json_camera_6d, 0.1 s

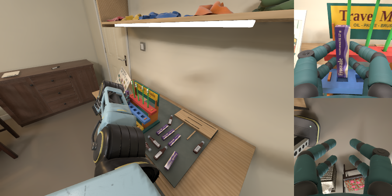R 473 541 -210, 2 83 55, 58 44 -68, 24, tips 19 -20 131, 19 20 131, -19 20 131, -19 -20 131. L -154 -6 824, 75 -37 55, 66 42 -62, 17, tips 18 16 130, 19 -17 130, -19 -17 131, -19 16 130. Base. Head 70 34. Camera 647, 0 -83 -56
{"right": {"position": [0.473, 0.541, -0.210], "rotation": [0.811, -0.335, 0.480, 0.585, 0.438, -0.683], "gripper": 0.024, "thumb": [0.019, -0.020, 0.131], "index": [0.019, 0.020, 0.131], "middle": [-0.019, 0.020, 0.131], "ring": [-0.019, -0.020, 0.131]}, "left": {"position": [-0.154, -0.006, 0.824], "rotation": [0.002, -0.833, -0.553, 0.662, 0.416, -0.624], "gripper": 0.017, "thumb": [0.018, 0.016, 0.130], "index": [0.019, -0.017, 0.130], "middle": [-0.019, -0.017, 0.131], "ring": [-0.019, 0.016, 0.130]}, "base": [0.000, 0.000, 0.000], "head": [1.225, 0.595]}

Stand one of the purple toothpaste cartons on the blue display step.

{"right": {"position": [0.473, 0.541, -0.210], "rotation": [0.811, -0.334, 0.480, 0.585, 0.438, -0.682], "gripper": 0.024, "thumb": [0.019, -0.020, 0.131], "index": [0.019, 0.020, 0.131], "middle": [-0.019, 0.020, 0.131], "ring": [-0.019, -0.021, 0.131]}, "left": {"position": [-0.155, -0.002, 0.826], "rotation": [0.002, -0.831, -0.556, 0.662, 0.418, -0.622], "gripper": 0.002, "thumb": [0.018, -0.006, 0.119], "index": [0.019, 0.018, 0.109], "middle": [-0.019, 0.017, 0.110], "ring": [-0.019, -0.020, 0.108]}, "base": [0.000, 0.000, 0.000], "head": [1.224, 0.595]}
